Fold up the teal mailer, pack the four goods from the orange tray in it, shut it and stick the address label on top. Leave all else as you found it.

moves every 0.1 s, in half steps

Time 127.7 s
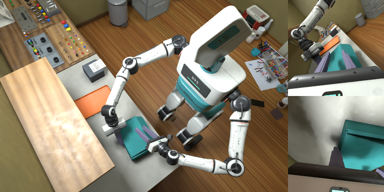C563 R481823333526586457586500551000e491757432 L507801352436535569574552542049e624769294

hold
hold
hold
hold
hold
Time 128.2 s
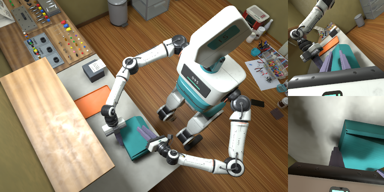C563 R481823333525586456586500551000e491757432 L507802353437535570575551542029e624769294

L496506494495498506500
L500510496492498512500
L500514496491498514500
L500516496491498514500
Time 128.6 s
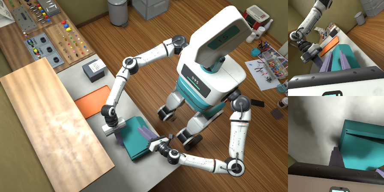C563 R481823333525586456586501551000e491757432 L508803353435533569571558540029e625771295

L500516496492496512500
L500516496492496512500
L500514496491498514500
L500512496492498512500
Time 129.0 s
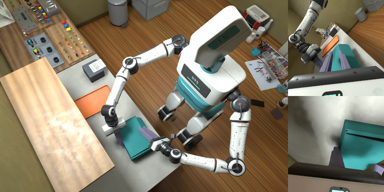C563 R481823333525586456586501551000e491757432 L509807354432531567566565537028e628774296

L502506496
L504502497
L503502499
L503502499499500502500
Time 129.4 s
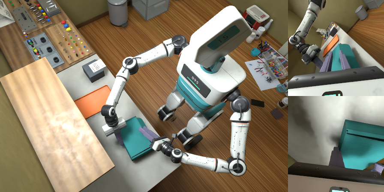C563 R481823333525586457586500551000e491757432 L510807354431530566564568537028e630775296

hold
hold
hold
R499502493 L500494496506500487500
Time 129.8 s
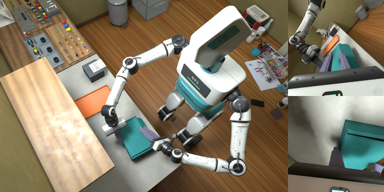C563 R481823333526586457586500551000e491757432 L510807354431530566564567537028e630776297

R500502487500502500500 L500490491514500476540
R499500484 L501488489516500472540e482464487
R500498487 L502488492515500474540
R502498487 L502486492515500474540
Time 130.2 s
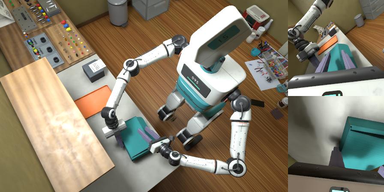C563 R481823330525586457586500550000e493757429 L510804352438535570576548544058e626769294

R505500489500502500500 L502488492516500472540
R510500489 L501490494513500473529
R511500492 L501490494510500478500
R507500495 L502494496509500486500
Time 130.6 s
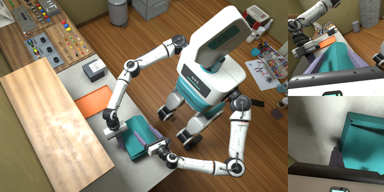C563 R483823328525586456587500550000e493757427 L511802350445539574583528548096e622765293

L501498498503500493500
R501500498
L500498500500500500500
L500500500
hold
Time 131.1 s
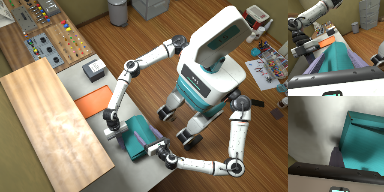C563 R483823328525586456587500550000e494757427 L511802350446539574584526548097e622764293

hold
L500500500500500500528
hold
hold
hold
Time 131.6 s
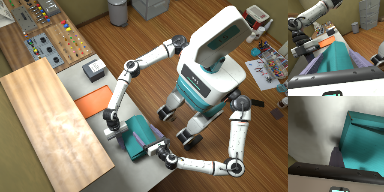C563 R483823328525586456587500550000e494757427 L511802350446539574584526548122e622764293

hold
hold
hold
L500506500
L501510498
